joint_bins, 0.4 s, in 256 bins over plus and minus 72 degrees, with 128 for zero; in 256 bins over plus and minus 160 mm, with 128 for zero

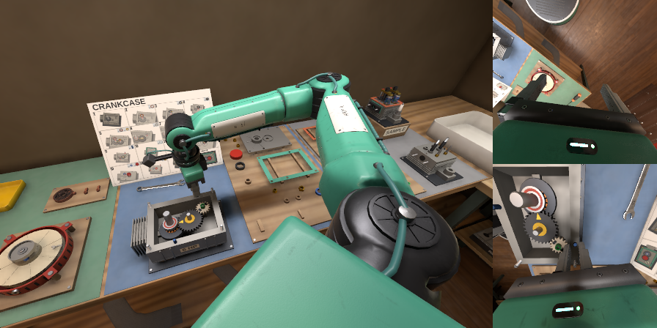R joints 90 59 -98 118 -94 83 -10, 505 -279 104, 0 0 -100, 93 -36 0, 16. L joints 152 55 -124 108 126 -99 46, 465 316 429, 0 0 -100, 0 100 0, 110. Torso joints 631. Base. Head -49 42. Camera 110 -63 598, 49 -55 -68, -75 -66 0

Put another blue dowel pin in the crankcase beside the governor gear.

129 128 128 128 129 129 128 38 128 128 128 128 128 128 128 255 128 128 128 128 128 128
